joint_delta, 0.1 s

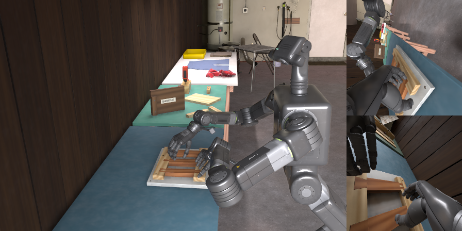R joints 37 46 -40 108 56 -53 -9, 509 -167 73, 26 7 -96, 64 73 23, 52, tips 15 13 125, 21 80 125, 4 80 125, -12 81 122, -28 83 110. L joints 66 31 -88 122 36 -52 -9, 391 -37 67, 57 -4 -82, 11 99 3, 53, tips 15 -14 124, 23 -83 125, 4 -80 125, -13 -81 121, -27 -82 110. Torso joints 288. Base. Camera 275 1370 842, 15 -93 -34, -99 -15 -4

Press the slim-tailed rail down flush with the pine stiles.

R500500500499500500500499t500501500i500500500m500499500l500499500 L500500500499500500500499t500500500i499502500m500500500r500500500l500500500 B500500500
